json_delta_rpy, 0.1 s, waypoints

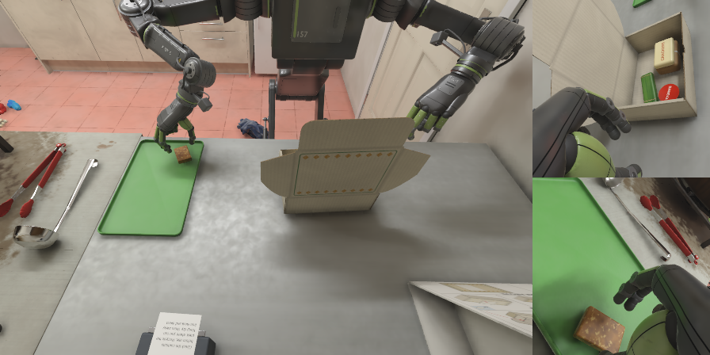R 389 -416 54, 0 0 -100, 42 -91 0, 54, tips 15 12 125, 24 81 125, 7 81 125, -10 40 66, -21 39 60. L 454 215 174, 3 -1 -100, -57 82 -2, 36, tips 15 -21 125, 24 -72 125, 6 -72 125, -10 -40 66, -21 -39 59. Base. Camera 952 -154 588, -63 0 -77, -1 100 1

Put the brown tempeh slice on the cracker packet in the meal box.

{"right": {"position": {"x": 0.0, "y": 0.0, "z": -10.0}, "thumb": {"thumb_x": -0.3, "thumb_y": -0.4, "thumb_z": 0.0}, "index": {"index_x": 0.0, "index_y": -0.1, "index_z": 0.1}, "middle": {"middle_x": 0.0, "middle_y": 0.1, "middle_z": 0.0}, "ring": {"ring_x": -0.1, "ring_y": 0.1, "ring_z": -0.7}, "little": {"little_x": 0.3, "little_y": -0.2, "little_z": 0.1}}, "left": {"position": {"x": 0.2, "y": 0.3, "z": -0.5}, "rotation": {"roll": -0.1, "pitch": -0.2, "yaw": -0.3}, "thumb": {"thumb_x": -0.2, "thumb_y": -0.1, "thumb_z": 0.0}, "index": {"index_x": -0.8, "index_y": -0.6, "index_z": -0.8}, "middle": {"middle_x": 0.0, "middle_y": 0.1, "middle_z": 0.0}, "ring": {"ring_x": 0.0, "ring_y": 0.0, "ring_z": -0.3}, "little": {"little_x": 0.3, "little_y": 0.0, "little_z": 0.0}}, "base": {"forward": -0.1, "left": 0.0, "turn_left": 0.0}}
